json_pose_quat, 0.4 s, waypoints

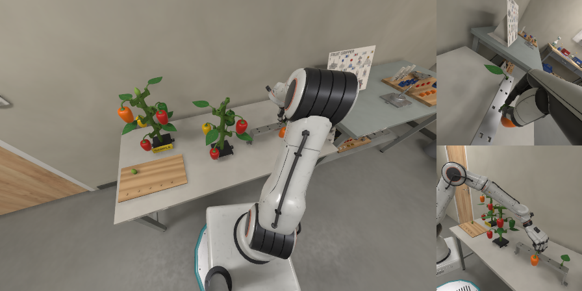R 648 -321 164, 10 -2 -100, 22 -97 4, 0, tips 21 53 175, 23 81 177, 9 63 91, -14 58 81, -31 59 73. Base. Camera 15 148 802, 60 -6 -80, -9 -100 0
{"arm": {"position": [0.648, -0.321, 0.164], "rotation": [0.017, 0.993, 0.112, 0.046], "gripper": 0.000, "thumb": [0.021, 0.053, 0.175], "index": [0.023, 0.081, 0.177], "middle": [0.009, 0.063, 0.091], "ring": [-0.014, 0.058, 0.081], "little": [-0.031, 0.059, 0.073]}, "base": [0.000, 0.000, 0.000]}

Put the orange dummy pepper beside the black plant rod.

{"arm": {"position": [0.648, -0.321, 0.168], "rotation": [0.016, 0.993, 0.111, 0.046], "thumb": [0.023, 0.071, 0.169], "index": [0.025, 0.064, 0.171], "middle": [0.009, 0.063, 0.090], "ring": [-0.014, 0.060, 0.080], "little": [-0.030, 0.059, 0.073]}}
